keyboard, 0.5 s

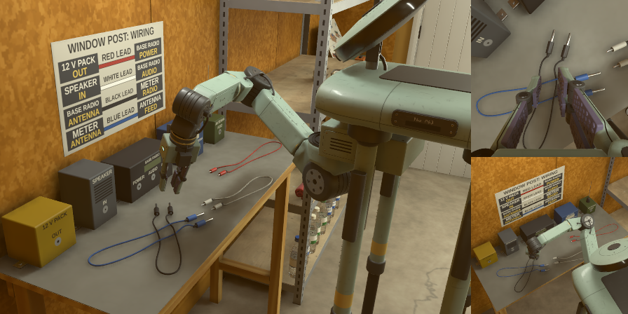R -155 556 1123, -26 94 24, 89 14 43, 24. Base. Camera 1531, 1 39 92, 100 -3 0

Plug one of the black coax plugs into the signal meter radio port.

> a3 f33 w8 i3 e13 l6
